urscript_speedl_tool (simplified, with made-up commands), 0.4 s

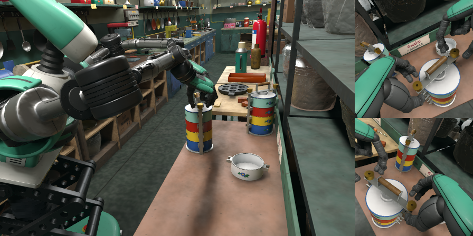R 64 297 845, -7 95 31, 97 -1 24, 37, tips 13 21 124, 23 73 125, 5 73 125, -10 43 59, -22 40 52. L 62 297 976, -10 95 -29, -95 0 32, 38, tips 17 -21 124, 24 -75 126, 5 -72 125, -10 -42 59, -22 -40 53. Base. Camera 507, -2 38 92, 100 6 0

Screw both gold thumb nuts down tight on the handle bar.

right: speedl(in_tool([0.000, 0.000, 0.000, 0.00, 0.00, 0.00]), a=5)
right: rq_move(124)
right: set_thumb([0.002, 0.001, 0.000])
right: set_index([0.001, -0.003, 0.000])
right: set_middle([0.002, 0.000, 0.000])
right: set_ring([0.001, -0.004, 0.011])
right: set_little([0.002, -0.004, 0.011])
left: speedl(in_tool([0.000, 0.000, 0.000, 0.00, 0.00, 0.00]), a=5)
left: rq_move(124)
left: set_thumb([0.000, 0.000, 0.000])
left: set_index([0.000, 0.005, 0.000])
left: set_middle([0.000, 0.000, 0.000])
left: set_ring([0.000, 0.003, 0.011])
left: set_little([-0.001, 0.000, 0.009])
set_base([0.000, 0.000, 0.000])
